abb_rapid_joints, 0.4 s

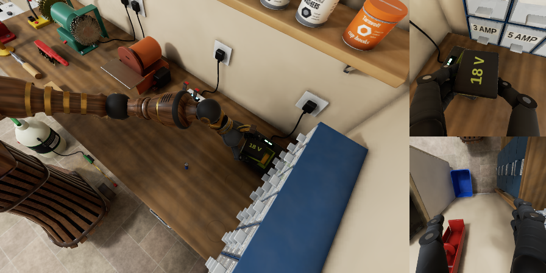R joints 111 -22 5 9 -115 -65, 667 30 359, 0 0 -100, 0 100 0, 126, tips 0 -75 145, 23 74 147, 0 74 147, -23 74 147. L joints 41 48 65 35 -66 84, 708 701 119, 67 28 -69, 29 -95 -10, 56, tips 0 38 145, 23 -36 147, 0 -36 146, -23 -36 146. Torso joints 719. Camera 731 338 751, -25 41 -88, 78 62 7
T_ROB_R: MoveAbsJ [110.9,-22.2,5.5,8.6,-114.7,-65.4], vmax, fine, tool0;
T_ROB_R: g_MoveTo 126.1;
T_ROB_R: Set_thumb [0.0,-75.3,145.1];
T_ROB_R: Set_index [23.0,73.6,146.7];
T_ROB_R: Set_middle [0.0,73.6,146.7];
T_ROB_R: Set_ring [-23.0,73.6,146.7];
T_ROB_L: MoveAbsJ [41.5,48.2,64.6,35.4,-65.9,84.2], vmax, fine, tool0;
T_ROB_L: g_MoveTo 56.1;
T_ROB_L: Set_thumb [0.0,37.5,144.5];
T_ROB_L: Set_index [23.0,-36.2,146.5];
T_ROB_L: Set_middle [0.0,-36.2,146.5];
T_ROB_L: Set_ring [-23.0,-36.2,146.3];
Set_torso [718.7];

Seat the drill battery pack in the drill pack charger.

T_ROB_R: MoveAbsJ [109.7,-22.3,7.9,8.2,-116.0,-65.3], vmax, fine, tool0;
T_ROB_L: MoveAbsJ [56.6,47.8,38.9,45.8,-61.2,53.4], vmax, fine, tool0;
T_ROB_L: g_MoveTo 41.6;
T_ROB_L: Set_thumb [0.0,4.3,133.6];
T_ROB_L: Set_index [23.0,-16.9,142.5];
T_ROB_L: Set_middle [0.0,-17.4,142.5];
T_ROB_L: Set_ring [-23.0,-17.4,142.4];
